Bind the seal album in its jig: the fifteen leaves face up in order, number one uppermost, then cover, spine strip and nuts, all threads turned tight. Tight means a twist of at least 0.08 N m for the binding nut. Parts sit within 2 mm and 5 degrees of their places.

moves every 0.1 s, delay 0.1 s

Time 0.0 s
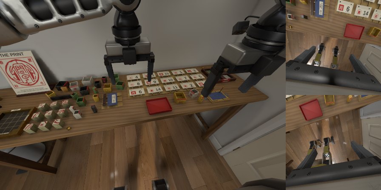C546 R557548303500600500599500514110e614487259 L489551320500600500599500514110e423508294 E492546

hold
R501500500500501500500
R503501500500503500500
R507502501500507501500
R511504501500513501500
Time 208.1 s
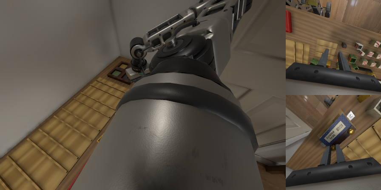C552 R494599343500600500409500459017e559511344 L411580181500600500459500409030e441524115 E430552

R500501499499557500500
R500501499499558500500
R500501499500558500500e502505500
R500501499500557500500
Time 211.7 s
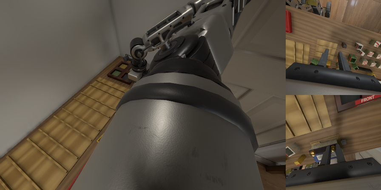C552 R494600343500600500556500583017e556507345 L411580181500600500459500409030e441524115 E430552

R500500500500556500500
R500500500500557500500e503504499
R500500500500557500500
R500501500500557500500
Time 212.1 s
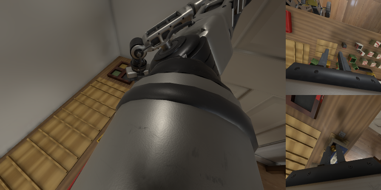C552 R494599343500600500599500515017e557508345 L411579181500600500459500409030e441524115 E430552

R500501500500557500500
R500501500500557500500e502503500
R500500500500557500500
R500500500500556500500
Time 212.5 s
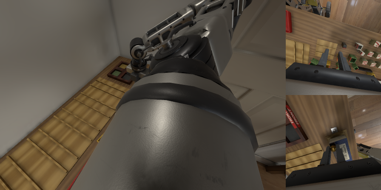C552 R494600343500600500571500429017e557510344 L411580181500600500459500409030e441524115 E430552

R500501500500556500500
R500501500500557500500e503505499
R500501500500557500500
R500501500500557500500
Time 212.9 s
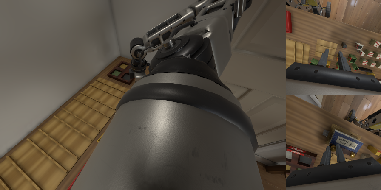C552 R494600343500600500506500400017e558510344 L411579181500600500459500409030e441524115 E430552

R500501500500557500500
R500501500500557500500
R500501500500557500500
R500501500500557500500e502505500
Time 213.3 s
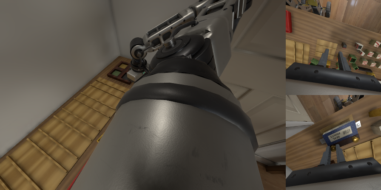C552 R494600343500600500423500436017e558511344 L411579181500600500459500409030e441524115 E430552

R500501500500556500500
R500501500500556500500
R500501500500557500500
R500501500500557500500
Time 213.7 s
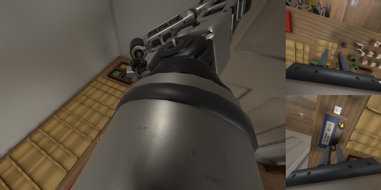C552 R494600343500600500400500503017e559512344 L411580181500600500459500409030e441524115 E430552

R500501500500557500500e502503500
R500501500500557500500
R500501500500553500500
R500501500500533500500
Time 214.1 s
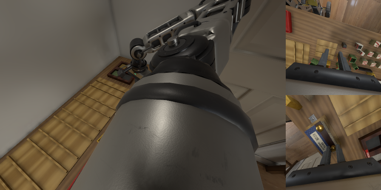C552 R494600343500600500435500576017e559513344 L411580181500600500459500409030e441524115 E430552

R500501500500513500500
hold
hold
R500501500500474500510e500502500
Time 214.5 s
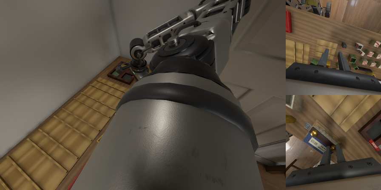C552 R494600343500600500452500588017e559513344 L411580181500600500459500409030e441524115 E430552

R500501500500449500507
R500500500500439500500
R500499500500439500500
R500500500500439500500e499498500
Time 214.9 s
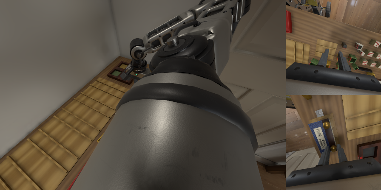C552 R494600343500600500407500537024e559513344 L411580181500600500459500409030e441524115 E430552

R500500500500439500500
R500500500500439500500
R500500500500439500500e500499500
R500500500500438500500
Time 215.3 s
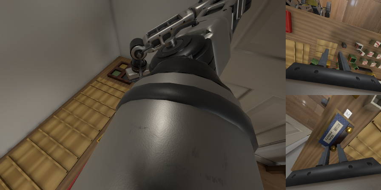C552 R494600343500600500413500451024e558511344 L411580181500600500459500409030e441524115 E430552

R500500500500438500500
R500500500500439500500
R500500500500439500500e500499500
R500500500500439500500
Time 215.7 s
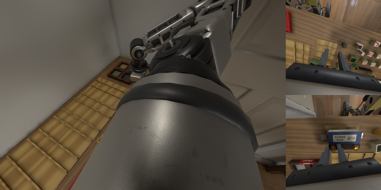C552 R494600343500600500485500401024e558510344 L411580181500600500459500409030e441524115 E430552

R500500500500439500500
R500500500500439500500
R500500500500439500500e500499500
R500499500500439500500
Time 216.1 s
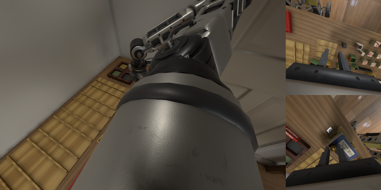C552 R494600343500600500568500426024e557510345 L411580181500600500459500409030e441524115 E430552

R500499500500439500500
R500500500500439500500
R500500500500439500500e499499500
R500500500500439500500
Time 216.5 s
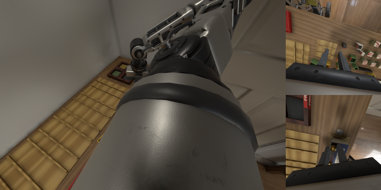C552 R494600343500600500600500507024e557508345 L411580181500600500459500409030e441524115 E430552

R500500500500438500500
R500500500500438500500
R500500500500447500488e500500500
R500500500500489500500
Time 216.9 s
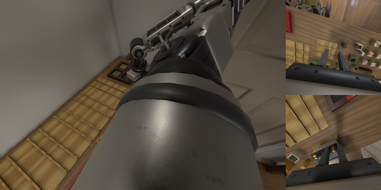C552 R494600343500600500551500586023e556507345 L411580181500600500459500409030e441524115 E430552

R500500500500534500500
R500500500500556500500
R500500500500560500500
R500500500500561500500e501504500
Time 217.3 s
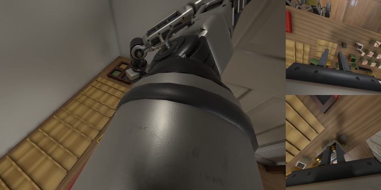C552 R494600343500600500588500548017e556508345 L411579181500600500459500409030e441524115 E430552

R500500500500562500500
R500500500500561500500
R500500500500561500500e503504499
R500500500500561500500
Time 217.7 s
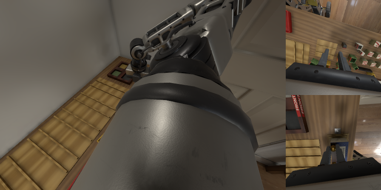C552 R494600343500600500592500461017e557509345 L411580181500600500459500409030e441524115 E430552

R500500500500561500500
R500500500500561500500
R500500500500561500500
R500500500500561500500e501504500
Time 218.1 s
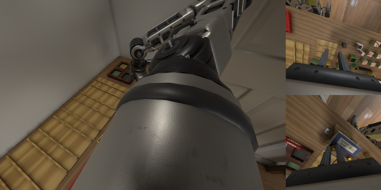C552 R494600343500600500528500404017e558510344 L411579181500600500459500409030e441524115 E430552

R500500500500561500500
R500500500500561500500
R500500500500561500500
R500500500500561500500e503504499
